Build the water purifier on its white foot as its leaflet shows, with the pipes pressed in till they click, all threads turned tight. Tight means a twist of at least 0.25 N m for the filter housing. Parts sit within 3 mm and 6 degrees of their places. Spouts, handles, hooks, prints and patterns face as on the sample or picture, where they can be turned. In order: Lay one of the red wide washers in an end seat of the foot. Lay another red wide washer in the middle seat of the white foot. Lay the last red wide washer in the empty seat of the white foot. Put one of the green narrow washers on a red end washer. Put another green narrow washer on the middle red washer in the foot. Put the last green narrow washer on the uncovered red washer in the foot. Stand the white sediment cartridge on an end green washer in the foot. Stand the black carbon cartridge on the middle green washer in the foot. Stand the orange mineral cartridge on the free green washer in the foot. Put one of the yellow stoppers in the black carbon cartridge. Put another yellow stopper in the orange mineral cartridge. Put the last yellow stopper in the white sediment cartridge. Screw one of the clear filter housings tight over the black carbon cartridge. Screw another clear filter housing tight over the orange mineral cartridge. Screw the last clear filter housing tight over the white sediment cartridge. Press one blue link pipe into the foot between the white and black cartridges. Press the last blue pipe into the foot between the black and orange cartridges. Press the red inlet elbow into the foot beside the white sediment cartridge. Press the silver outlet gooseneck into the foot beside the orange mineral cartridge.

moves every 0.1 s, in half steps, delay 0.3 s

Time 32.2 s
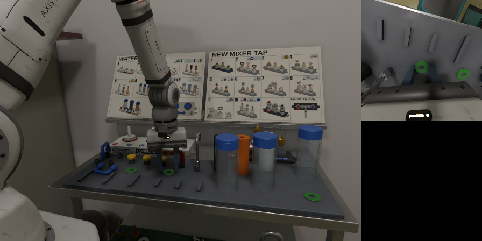C515 R488584415500600499400500493035e465447373

R506420544500508500500
R511438572501514502500
R515460595501516502500
R518480607500518500500
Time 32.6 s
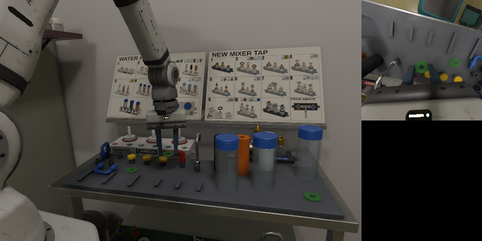C515 R488569419500600500400500495035e461440366

R517490609500518500500
R517494609500518500500
R517494609502518499500
R518496605502518499500
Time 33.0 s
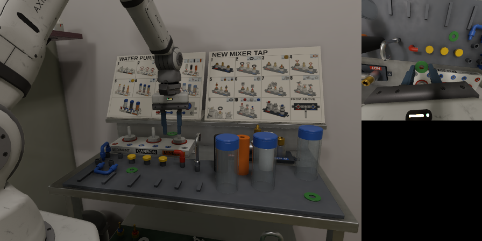C515 R491561439500600499400500508035e461444372

R515496595502516499500
R509510566500512500500
R505520536
R504520514502502499500
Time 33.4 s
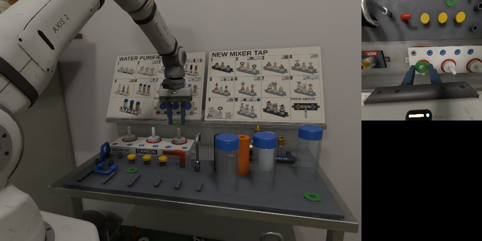C515 R495560462500600499402500521035e463456385

R501512504
hold
R499502498
hold
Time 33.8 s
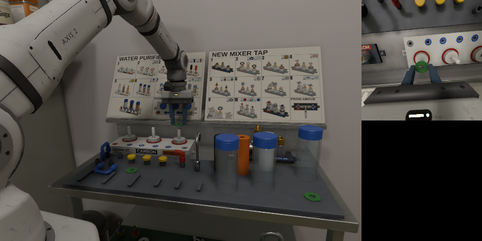C515 R496564469500600499403500525035e465465392

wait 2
R501508502
R501516502
R501524502
R500526500
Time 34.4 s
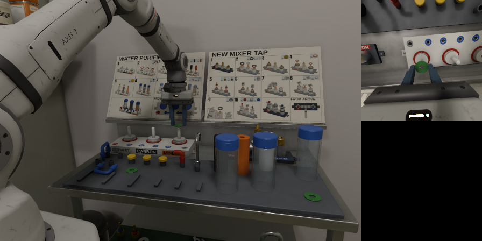C515 R496564469500600500403500525035e465466392

R500536500
R500544500
R500540500
R500524500
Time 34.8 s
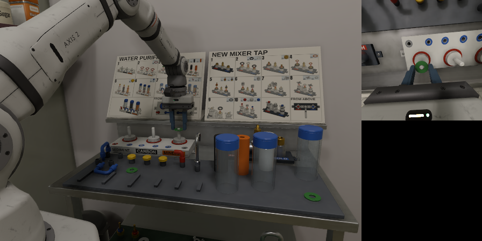C515 R496569470500600499403500525035e466467393

R500512500
hold
R500500500
hold
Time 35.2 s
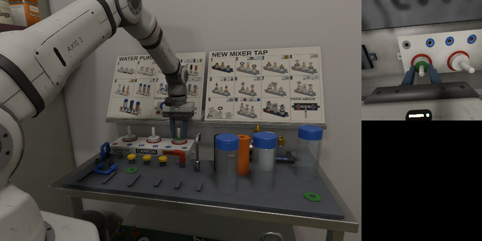C515 R496577470500600499403500525035e466471395

R500500500500500500511
hold
hold
hold
hold
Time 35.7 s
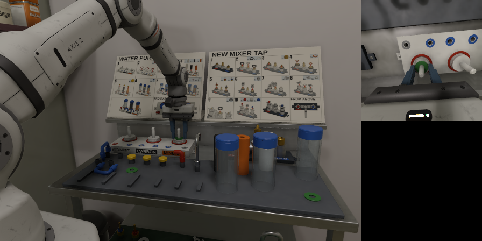C515 R496577470500600499403500525035e466471396

hold
R500488500
R501472498
R506450492
R512438484500502500500
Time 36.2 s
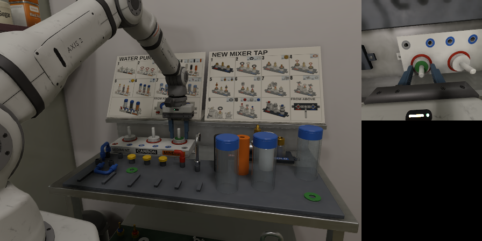C515 R496577470500600499403500525046e466471396

R527438468
R542446449500504500500
R558460431500504500500
R569472417500504500503
